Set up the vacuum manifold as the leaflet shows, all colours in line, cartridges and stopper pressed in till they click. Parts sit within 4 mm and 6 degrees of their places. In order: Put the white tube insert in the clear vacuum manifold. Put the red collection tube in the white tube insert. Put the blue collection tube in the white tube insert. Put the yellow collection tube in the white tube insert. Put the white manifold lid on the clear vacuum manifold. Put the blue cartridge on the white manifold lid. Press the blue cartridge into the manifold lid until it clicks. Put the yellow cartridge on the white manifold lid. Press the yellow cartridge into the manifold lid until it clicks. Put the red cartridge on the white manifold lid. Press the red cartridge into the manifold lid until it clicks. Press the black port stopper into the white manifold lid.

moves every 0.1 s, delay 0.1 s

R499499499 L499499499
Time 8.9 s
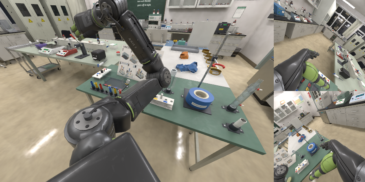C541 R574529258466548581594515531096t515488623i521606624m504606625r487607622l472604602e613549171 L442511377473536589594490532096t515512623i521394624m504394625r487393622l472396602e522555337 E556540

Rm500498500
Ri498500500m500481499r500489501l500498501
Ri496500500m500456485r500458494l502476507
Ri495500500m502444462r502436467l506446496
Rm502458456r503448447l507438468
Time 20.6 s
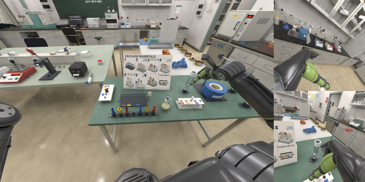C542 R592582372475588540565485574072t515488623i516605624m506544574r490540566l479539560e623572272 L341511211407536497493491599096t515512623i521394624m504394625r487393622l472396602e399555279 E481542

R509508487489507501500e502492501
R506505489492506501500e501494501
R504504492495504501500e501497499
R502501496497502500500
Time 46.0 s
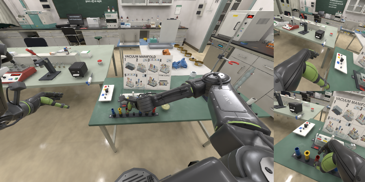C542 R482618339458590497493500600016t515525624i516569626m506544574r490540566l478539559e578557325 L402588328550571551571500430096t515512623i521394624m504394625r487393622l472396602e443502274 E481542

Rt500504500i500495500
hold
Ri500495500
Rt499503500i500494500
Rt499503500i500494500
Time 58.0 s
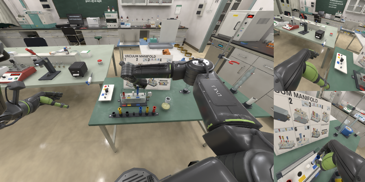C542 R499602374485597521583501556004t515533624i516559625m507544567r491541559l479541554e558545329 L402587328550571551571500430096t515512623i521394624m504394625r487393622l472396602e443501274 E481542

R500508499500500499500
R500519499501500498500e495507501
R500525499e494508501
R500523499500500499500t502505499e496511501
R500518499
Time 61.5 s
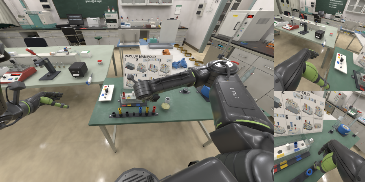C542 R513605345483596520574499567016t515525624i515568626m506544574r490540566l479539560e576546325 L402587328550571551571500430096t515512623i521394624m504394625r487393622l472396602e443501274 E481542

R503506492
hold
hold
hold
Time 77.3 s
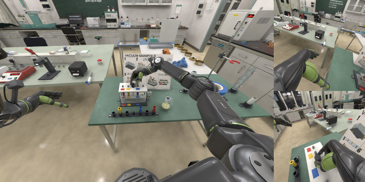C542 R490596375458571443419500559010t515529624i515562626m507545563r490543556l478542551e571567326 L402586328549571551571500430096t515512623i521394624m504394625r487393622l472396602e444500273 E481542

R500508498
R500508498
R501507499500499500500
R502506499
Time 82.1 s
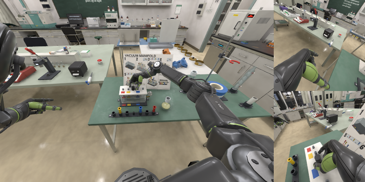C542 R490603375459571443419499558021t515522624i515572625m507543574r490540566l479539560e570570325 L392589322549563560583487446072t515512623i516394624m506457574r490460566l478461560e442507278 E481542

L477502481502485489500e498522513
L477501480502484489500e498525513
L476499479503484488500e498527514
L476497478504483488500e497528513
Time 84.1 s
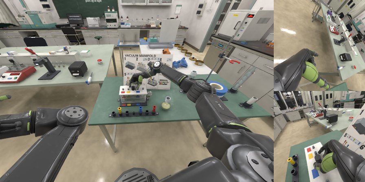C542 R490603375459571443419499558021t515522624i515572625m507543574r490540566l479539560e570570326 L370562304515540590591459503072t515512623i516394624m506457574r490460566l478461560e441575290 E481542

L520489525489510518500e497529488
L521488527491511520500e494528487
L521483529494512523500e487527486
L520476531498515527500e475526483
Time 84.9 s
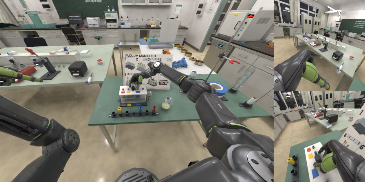C542 R490603375459571443419499558021t515522624i515572625m507543574r490540566l479539560e570570325 L386546328506564576592527470072t515512623i516394624m506457574r490460566l478461560e425596277 E481542

L528484517504523517500e455500476
L529493513502523514500e458498475
L530502509500523511500e461497473
L529510505497522508500e463495472
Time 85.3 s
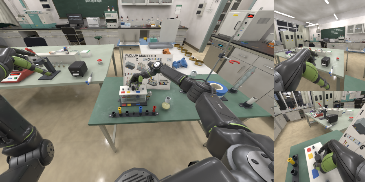C542 R490603375459571443419499558021t515522624i515572625m507543574r490540566l479539560e571570325 L399540337513564576567551445072t515512623i516394624m506457574r490460566l478461560e406596267 E481542

L526517501495520504500e465493471
L523521498494519501500e468492471
L520524494492517499500e471490471
L517525491491515497500e474488472
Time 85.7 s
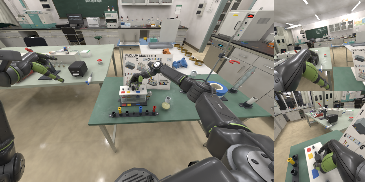C542 R490603375459571443419499558021t515522624i515572625m507543574r490540566l479539560e571570326 L411549339529571564543550425072t515512623i516394624m506457574r490460566l478461560e391593255 E481542

L514525489490513495500e476488473
L511524487490511493500e479488474
L508522486490509493500e482488475
L505521485490507492500e485488477
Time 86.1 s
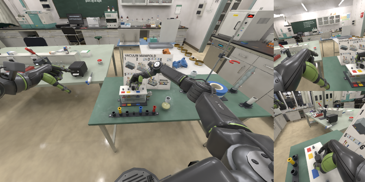C542 R490603375459571443419500558021t515522624i515572625m507543574r490540566l479539560e571570326 L418561335544577545530535411072t515512623i516394624m506457574r490460566l478461560e381588243 E481542

L503519485490506492500e486488478
L502517486491505492500e488489480
L501514487491503492500e490489482
L500512487492502492500e492491484
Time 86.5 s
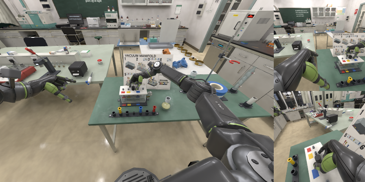C542 R490603375459571443419499558021t515522624i515572625m507543574r490540566l479539560e571570326 L421570328557577529524518405072t515512623i516394624m506457574r490460566l478461560e376583233 E481542

L499510489493501493500e494492487
L499509490494500494500e495493489
L499506492495500495500e496494491
L499505493496500497500e497496493
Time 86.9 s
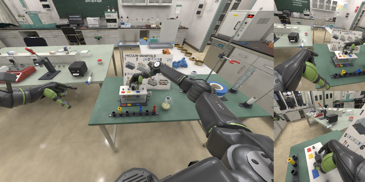C542 R490603375459571443419499558021t515522624i515572625m507543574r490540566l479539560e571570326 L421575324565573520524505403072t515512623i516394624m506457574r490460566l478461560e373580227 E481542

L499502495498500498500e499498496
L500501497499500498500e499498497
hold
hold
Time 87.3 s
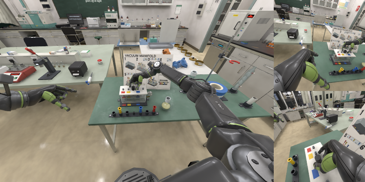C542 R490603375459571443419499558021t515522624i515572625m507543574r490540566l479539560e571570326 L420577322568571517524500403072t515512623i516394624m506457574r490460566l478461560e372578224 E481542

hold
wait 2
L502499499
hold
hold
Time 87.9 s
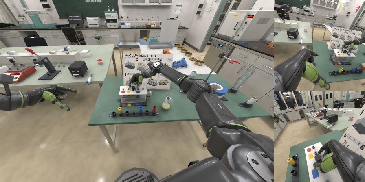C542 R490603375459571443419499558021t515522624i515572625m507543574r490540566l479539560e571570326 L421577322569571517524500403072t515512623i516394624m506457574r490460566l478461560e372578224 E481542

L501498499
hold
L501499499t500498501i500502501
R501489499 L510502501500501500500t500488501i500511501
R501477499t500502500i500498500 L523506504500503500500
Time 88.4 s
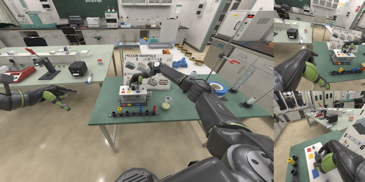C542 R490602375459571443419500558021t515522624i515572625m507543574r490540566l479539560e571570326 L421577322569571517524500403070t515511623i516396624m506457574r490460566l478461560e372578224 E481542

R503473499500506500500t500505500i500495500 L536510506500504500500t500487501i500514501
R507477499500513500500 L545513508500503500500i499513500
R514478498500517500500t500504500i500495500e535488488 L549514509500503501500t500495498i500513500
R520476498500518501500t500504500i500495500e537484486 L550514509t500491500i500511500
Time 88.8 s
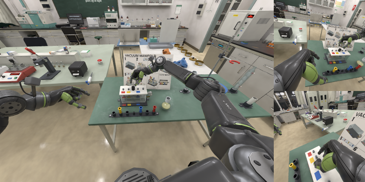C542 R492592375452571448426500568014t515526624i515568625m507543574r490540566l479539560e577566324 L437582325570571514519500402047t515497625i515414625m506457574r490460566l478461560e375583232 E481542

R525473498500518501500t500504500i500495500e536486483 L550514509500502500500t500489500i500512500
R527473498499518500500t500504500i500495500e533485482 L549516509500502500500t500488500i500510500
R528472498500518500500t499504500i500495500 L548516509500502500500t500490500i500505500
R529474498500518500500t500504500i501495500 L548516509500502500500t500491500i500503500
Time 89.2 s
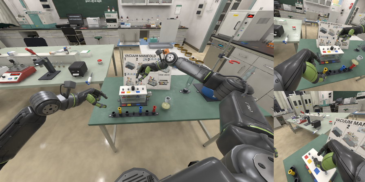C542 R502582375440571463447500585007t515531624i515562626m507543574r490540566l479539560e592559317 L458589330569571511516500401028t515485625i515427625m506457574r490460566l478461560e383589245 E481542

R528475498500518500500t500504500i501495500 L547515509t500496500i500508499
R526480498499518500500t500504500 L547517508500502500500t500500499i500501500
R521486498499518500500t500502499i500497499 L547518508500502500500t500493499i500507499
R516493498500517500500t500501500i500499500 L547518509501502500500t500498500i500497500
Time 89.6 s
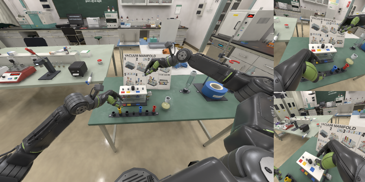C542 R513572376432571480472500596000t515535624i516556626m507543574r490540566l479539560e604554308 L478597334570571508513499401021t515480624i515431625m506457574r490460566l478461560e395596257 E481542

R510498497500515500500t500502499i500497499 L545519508501502500500
R504502497500512500500t500506498i501494498m500500498r500500498l500501498 L543520508500502500500
R501502498500507500500t500508498i501492497m500500497r500500497l501500497 L535519506500502500500
Rm500500497r500500497l501500497 L524517504500503500500e517504506
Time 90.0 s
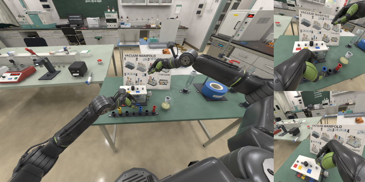C542 R517573376429571495492500600000t515539623i517552624m507543573r490540565l479539559e609552303 L498605339570571506509499400019t515477624i515429625m506457574r490460566l478461560e410602265 E481542

Rt500503499i500497499m500500497r500500497l501500497 L512511502e507501503
Rt500497502i499505502m499500500r500500499l500500499
Rt500497501m499500504r500500502l500500502
Rm500500502r500500502l500499503 L499498498
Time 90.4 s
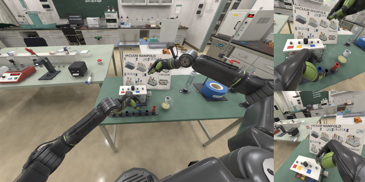C542 R517573376429571495493500600000t515539624i516554625m506543571r490540562l479539556e609552303 L503610340570571504507499400019t515477624i515429625m506457574r490460566l478461560e414603267 E481542

Rm500500502r500500502l500500502
Rm500500501r500500502l500500502
hold
L498499499
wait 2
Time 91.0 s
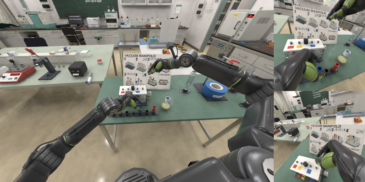C542 R517573376429571495493500600000t515537624i516556626m506543574r490540566l479539560e609552303 L502610340570571504507499400019t515477624i515429625m506457574r490460566l478461560e414603267 E481542

hold
L500511499501501499500
L500522500502501499500
L499524500
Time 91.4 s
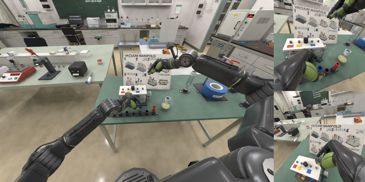C542 R517573376429571495493500600000t515537624i516556626m506543574r490540566l479539560e609552303 L502613340571571504506500400019t515477624i515429625m506457574r490460566l478461560e414604266 E481542

L499518499
L500510498
hold
hold
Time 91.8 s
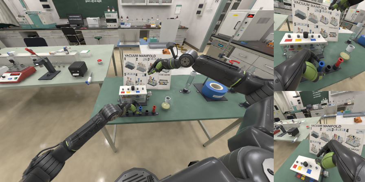C542 R517573376429571495493500600000t515537624i516556626m506543574r490540566l479539560e609552303 L502620340571570505506501400019t515477624i515429625m506457574r490460566l478461560e415607263 E481542

L499499499t500495500i500504500
hold
Lt500495500
Lt500496500i500504500
Lt500496500
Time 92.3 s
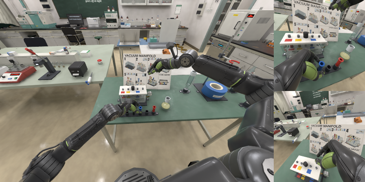C542 R517573376429571495493500600000t515537624i516556626m506543574r490540566l479539560e609552303 L502620340571570505506501400012t515472624i516433625m506457574r490460566l478461560e415607263 E481542

Lt500496500i500504500
Lt500496500i500504500
Lt500496500i500504500
Lt500496500i500504500
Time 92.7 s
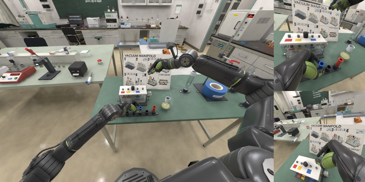C542 R517573376429571495493500600000t515537624i516556626m506543574r490540566l479539560e609552303 L502620340571571505506501400005t515467624i516437625m506457574r490460566l478461560e415607263 E481542

Lt500496500i500504500
Lt500497499i500503499
Lt500493498i501507498m500500497r500500497l501500497
hold
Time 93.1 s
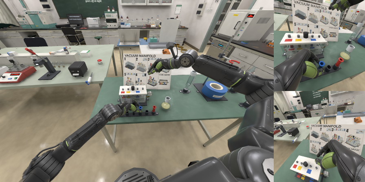C542 R517573376429571495493500600000t515537624i516556626m506543574r490540566l479539560e609552303 L502620340571570505506501400003t515466625i516439626m506457574r490460566l478461560e415607263 E481542

Lt500492498i501508498m500500497r500500497
Li501507498m500500497r500500497l501500497
Lm500500497
Lm500500497r500500497
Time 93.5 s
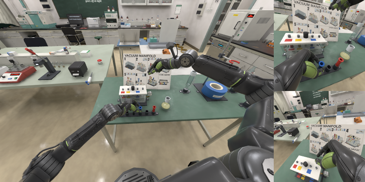C542 R517573376429571495493500600000t515537624i516556626m506543574r490540566l479539560e609552303 L502620340571571505506501400002t515465625i516440625m506457570r490460562l479461556e415607263 E481542

L500497499m500500497r500499497l500500498
L500487499
L500474500m500500497l500499498
L499464502
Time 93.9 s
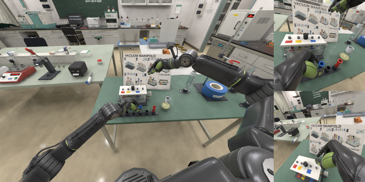C542 R517573376429571495493500600000t515537624i516556626m506543574r490540566l479539560e609552303 L502616340571571505506501400002t515465625i516440625m506456567r490459559l479461554e415607263 E481542

L498458507m500499498r500499499l500499499
L497458517e502474524
L496460526
L495465534
